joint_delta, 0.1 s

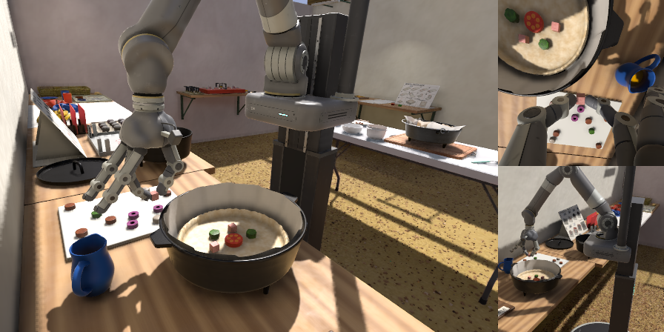R joints -16 34 -11 113 1 38 -12, 562 58 163, 3 0 -100, 100 1 3, 14, tips 0 -21 176, 30 118 163, 0 17 178, -30 119 162. Torso joints 836. Base. Camera 810 601 439, -66 -66 -35, -72 70 5

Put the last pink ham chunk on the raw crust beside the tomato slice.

R439476494538505489569486t500501499i500502497m500497499r500501498
